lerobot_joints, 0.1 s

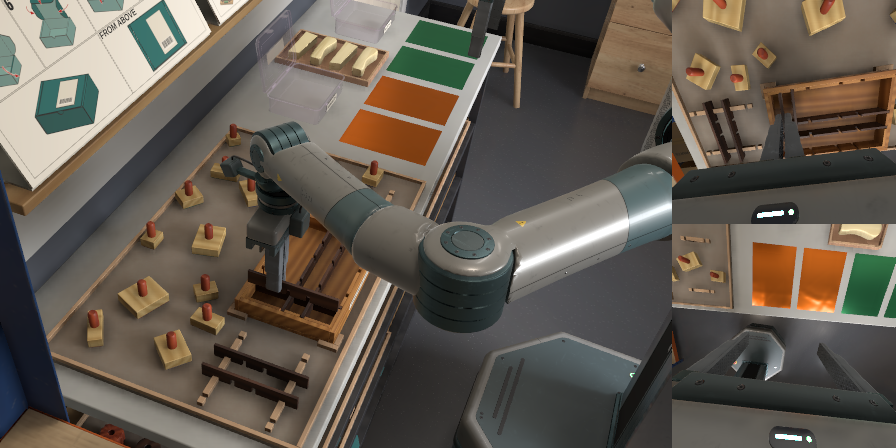R joints 106 45 -85 122 -72 98 -101, 482 -202 261, 0 0 -100, 0 -100 0, 128. L joints 91 60 -96 93 90 -84 36, 614 448 79, 0 1 -100, 6 -100 -1, 4. Torso joints 639. Base. Camera 251 1202 953, 25 -70 -66, -91 -40 8
{"right_j1.pos": 105.6, "right_j2.pos": 45.3, "right_j3.pos": -84.6, "right_j4.pos": 122.1, "right_j5.pos": -71.8, "right_j6.pos": 98.0, "right_j7.pos": -101.4, "right_grip.pos": 100, "left_j1.pos": 90.7, "left_j2.pos": 60.4, "left_j3.pos": -96.3, "left_j4.pos": 92.6, "left_j5.pos": 89.7, "left_j6.pos": -84.4, "left_j7.pos": 35.5, "left_grip.pos": 3, "t1.pos": 639.5, "forward.pos": 0.0, "left.pos": 0.0, "turn_left.pos": 0.0}

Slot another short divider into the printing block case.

{"right_j1.pos": 105.6, "right_j2.pos": 45.3, "right_j3.pos": -84.6, "right_j4.pos": 122.2, "right_j5.pos": -71.8, "right_j6.pos": 97.9, "right_j7.pos": -101.4, "right_grip.pos": 100, "left_j1.pos": 89.7, "left_j2.pos": 57.3, "left_j3.pos": -95.5, "left_j4.pos": 95.0, "left_j5.pos": 89.3, "left_j6.pos": -84.3, "left_j7.pos": 41.1, "left_grip.pos": 0, "t1.pos": 639.4, "forward.pos": 0.0, "left.pos": 0.0, "turn_left.pos": 0.0}
